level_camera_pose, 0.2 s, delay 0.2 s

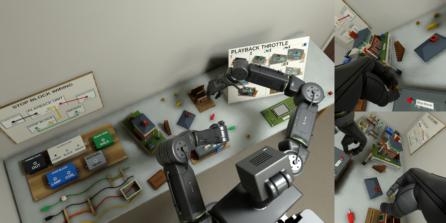R 235 1217 754, 2 100 0, -99 2 -16, 8, tips 13 25 104, 13 54 105, 5 36 63, -8 34 56, -17 33 50. L 147 1316 577, 0 100 0, 94 0 -35, 8, tips 12 -27 104, 20 -47 105, 5 -48 105, -9 -36 47, -18 -35 43. Base. Camera 2256, 2 87 49, 100 -2 0
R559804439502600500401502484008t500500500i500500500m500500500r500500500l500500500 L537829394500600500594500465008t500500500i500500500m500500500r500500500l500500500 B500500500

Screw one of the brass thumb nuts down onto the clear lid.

R559804438502600500401502484008r500500499l500500499 L537829394500600499594500465000t501489497i499506498m500505498l501501501
